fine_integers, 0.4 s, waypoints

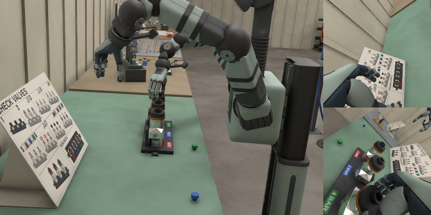R 409 -130 139, 0 0 -100, 28 96 0, 57, tips 13 4 104, 18 74 105, 3 74 106, -11 74 102. L 504 347 315, -1 0 -100, -82 57 1, 66, tips 13 0 105, 20 -79 106, 5 -78 106, -8 -34 55. Base. Camera 257 1372 547, 9 -95 -29, -99 -11 5
40945,-13008,13865,4370,31082,-31,5744,1273,419,10429,1759,7402,10535,286,7445,10554,-1082,7420,10211,50409,34677,31514,14597,-27739,-135,6616,1268,34,10475,2013,-7867,10561,512,-7817,10567,-824,-3382,5528,0,0,0

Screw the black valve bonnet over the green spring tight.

40946,-13217,13815,-9446,29941,8,5764,1292,430,10429,1757,7433,10535,288,7463,10556,-1081,7438,10212,50375,34744,31511,14596,-27735,-132,6595,1279,10,10478,2010,-7883,10559,508,-7833,10568,-823,-3360,5524,-1,-5,1
